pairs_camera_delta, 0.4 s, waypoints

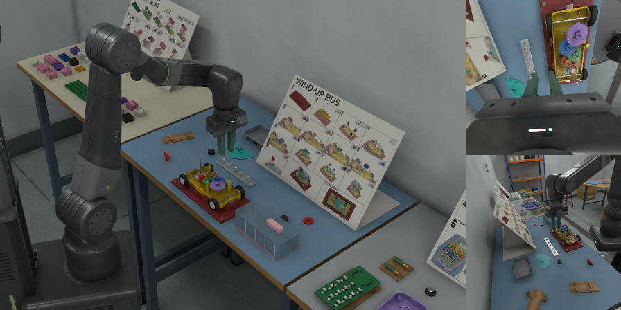R -19 -17 1896, 0 82 57, -81 34 -48, 22. Base. Camera 1980, 0 -82 -57

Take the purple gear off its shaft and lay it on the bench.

position x=-22 y=+54 z=-71 rotation rx=-0.2 ry=+1.6 rz=+1.1
